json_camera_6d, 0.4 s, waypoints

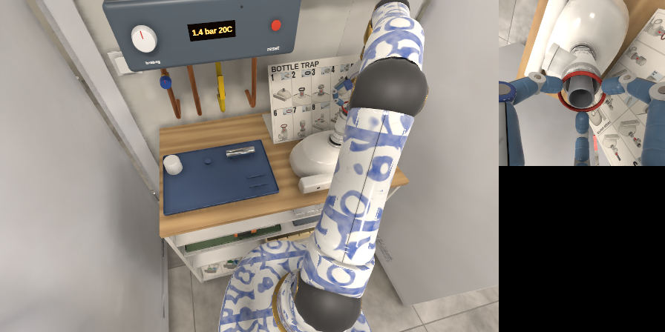R 317 -184 717, 1 62 79, -23 -77 60, 50, tips 0 -33 137, 28 17 135, -28 17 135. Base. Camera 714, 0 -61 -80
{"arm": {"position": [0.317, -0.184, 0.717], "rotation": [-0.973, 0.188, -0.131, -0.229, -0.765, 0.602], "gripper": 0.050, "thumb": [0.000, -0.033, 0.137], "index": [0.028, 0.017, 0.135], "middle": [-0.028, 0.017, 0.135]}, "base": [0.000, 0.000, 0.000]}

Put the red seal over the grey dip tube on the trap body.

{"arm": {"position": [0.317, -0.169, 0.736], "rotation": [-0.973, 0.189, -0.130, -0.229, -0.766, 0.601], "gripper": 0.035, "thumb": [0.000, -0.016, 0.127], "index": [0.007, 0.005, 0.123], "middle": [-0.009, 0.004, 0.124]}, "base": [0.000, 0.000, 0.000]}
